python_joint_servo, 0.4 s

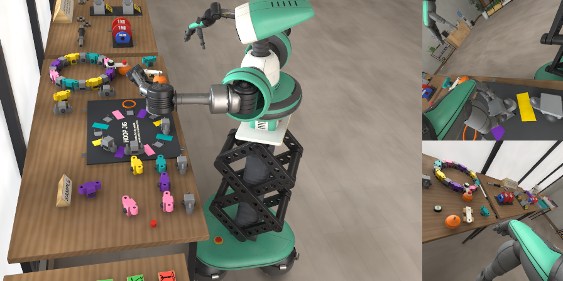R joints 121 95 -104 125 -114 77 -127, 445 -396 226, 0 1 -100, 93 -36 -1, 96, tips 15 -12 123, 21 106 124, 4 106 125, -13 107 122, -28 104 102. L joints 94 26 -101 79 122 -58 -65, 497 -5 81, 1 2 -100, 26 97 3, 30, tips 15 -24 124, 24 -69 126, 7 -69 125, -10 -43 56, -22 -42 51. Torso joints 250. Base. Camera -190 1518 1187, 20 -76 -62, -95 -31 8
right.servo_j([2.114, 1.659, -1.808, 2.184, -1.989, 1.336, -2.220])
right.gripper.move(0.096)
right.move_thumb(0.015, -0.012, 0.123)
right.move_index(0.021, 0.106, 0.124)
right.move_middle(0.004, 0.106, 0.125)
right.move_ring(-0.013, 0.107, 0.122)
right.move_little(-0.028, 0.104, 0.102)
left.servo_j([1.642, 0.462, -1.764, 1.379, 2.138, -1.015, -1.136])
left.gripper.move(0.030)
left.move_thumb(0.015, -0.024, 0.124)
left.move_index(0.024, -0.069, 0.126)
left.move_middle(0.007, -0.069, 0.125)
left.move_ring(-0.010, -0.043, 0.056)
left.move_little(-0.022, -0.042, 0.051)
torso.move(0.250)
base.move(0.000, 0.000, 0.000)

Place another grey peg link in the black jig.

right.servo_j([2.112, 1.658, -1.809, 2.184, -1.990, 1.334, -2.219])
left.servo_j([1.635, 0.466, -1.763, 1.380, 2.134, -1.007, -1.144])
left.gripper.move(0.016)
left.move_thumb(0.018, -0.048, 0.117)
left.move_index(0.022, -0.055, 0.122)
left.move_middle(0.006, -0.058, 0.121)
left.move_ring(-0.011, -0.043, 0.056)
